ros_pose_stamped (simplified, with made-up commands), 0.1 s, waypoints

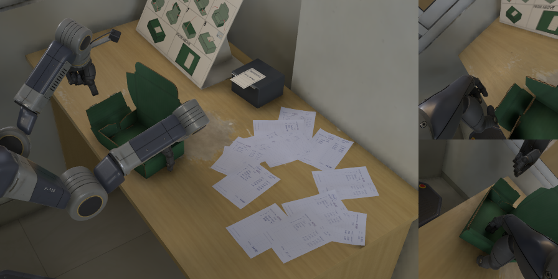R 545 -68 17, 1 1 -100, -18 98 1, 61, tips 15 9 125, 24 83 125, 7 86 125, -10 40 66, -22 40 60. L 473 172 115, 4 -23 -97, -17 -96 22, 13, tips 19 -27 107, 17 -66 107, 6 -44 67, -10 -42 60, -22 -40 54. Base. Camera 64 -1042 1060, 41 62 -67, 84 -55 0
right_pose: {position: {x: 0.5447, y: -0.0678, z: 0.0167}, orientation: {x: -0.092, y: 0.996, z: 0.003, w: 0.007}}
right_gripper: {position: 0.0606}
right_thumb: {thumb_x: 0.0150, thumb_y: 0.0089, thumb_z: 0.1247}
right_index: {index_x: 0.0238, index_y: 0.0828, index_z: 0.1247}
right_middle: {middle_x: 0.0065, middle_y: 0.0862, middle_z: 0.1249}
right_ring: {ring_x: -0.0100, ring_y: 0.0403, ring_z: 0.0659}
right_little: {little_x: -0.0215, little_y: 0.0395, little_z: 0.0598}
left_pose: {position: {x: 0.4729, y: 0.1721, z: 0.1154}, orientation: {x: 0.990, y: -0.084, z: 0.030, w: 0.111}}
left_gripper: {position: 0.0128}
left_thumb: {thumb_x: 0.0187, thumb_y: -0.0272, thumb_z: 0.1068}
left_index: {index_x: 0.0175, index_y: -0.0659, index_z: 0.1067}
left_middle: {middle_x: 0.0064, middle_y: -0.0441, middle_z: 0.0672}
left_ring: {ring_x: -0.0098, ring_y: -0.0422, ring_z: 0.0598}
left_little: {little_x: -0.0219, little_y: -0.0401, little_z: 0.0535}
base: {forward: 0.0000, left: 0.0000, turn_left: 0.000}

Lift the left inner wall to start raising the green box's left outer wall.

right_pose: {position: {x: 0.5428, y: -0.0686, z: 0.0077}, orientation: {x: -0.089, y: 0.996, z: -0.009, w: 0.001}}
right_gripper: {position: 0.0633}
right_thumb: {thumb_x: 0.0149, thumb_y: 0.0091, thumb_z: 0.1247}
right_index: {index_x: 0.0238, index_y: 0.0854, index_z: 0.1253}
right_middle: {middle_x: 0.0065, middle_y: 0.0876, middle_z: 0.1271}
right_ring: {ring_x: -0.0100, ring_y: 0.0398, ring_z: 0.0661}
right_little: {little_x: -0.0213, little_y: 0.0395, little_z: 0.0598}
left_pose: {position: {x: 0.4733, y: 0.1742, z: 0.1155}, orientation: {x: 0.990, y: -0.083, z: 0.029, w: 0.109}}
left_gripper: {position: 0.0152}
left_thumb: {thumb_x: 0.0173, thumb_y: -0.0255, thumb_z: 0.1067}
left_index: {index_x: 0.0170, index_y: -0.0682, index_z: 0.1077}
left_middle: {middle_x: 0.0064, middle_y: -0.0439, middle_z: 0.0737}
left_ring: {ring_x: -0.0098, ring_y: -0.0412, ring_z: 0.0636}
left_little: {little_x: -0.0212, little_y: -0.0389, little_z: 0.0588}
base: {forward: 0.0000, left: 0.0001, turn_left: 0.001}
